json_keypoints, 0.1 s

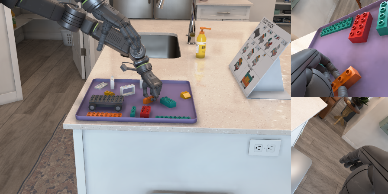R 575 -82 339, 0 0 -100, 100 0 0, 81, tips 13 -10 103, 18 89 104, 3 90 105, -11 90 102, -24 88 86. L 606 341 10, 0 0 -100, -77 63 0, 5, tips 15 -26 90, 15 -50 92, 5 -37 56, -8 -34 51, -18 -33 46. Base. Camera 779 -954 588, -14 91 -40, 99 15 1
{"right": {"points": [575.6, -81.9, 459.0, 525.1, -82.1, 339.1, 625.7, -82.1, 338.9], "thumb": [12.6, -10.4, 103.3], "index": [17.7, 89.0, 104.3], "middle": [3.3, 89.6, 105.3], "ring": [-10.5, 89.9, 102.2], "little": [-23.7, 87.8, 85.8]}, "left": {"points": [606.0, 341.0, 129.8, 596.7, 349.1, 9.8, 615.9, 333.4, 9.8], "thumb": [14.5, -25.9, 90.1], "index": [15.2, -49.9, 91.6], "middle": [5.5, -36.6, 56.4], "ring": [-8.3, -33.5, 51.0], "little": [-17.6, -33.3, 46.2]}, "base": [0.0, 0.0, 0.000]}

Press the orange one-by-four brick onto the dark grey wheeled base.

{"right": {"points": [575.9, -81.7, 458.9, 525.4, -81.8, 339.0, 626.0, -81.8, 338.8]}, "left": {"points": [606.3, 341.0, 129.4, 598.8, 347.6, 9.4, 614.3, 334.9, 9.4], "thumb": [15.6, -34.7, 86.7], "index": [17.0, -41.0, 87.2], "middle": [5.5, -36.6, 54.0], "ring": [-8.3, -33.5, 48.7], "little": [-17.7, -33.2, 43.9]}, "base": [0.0, 0.1, 0.000]}
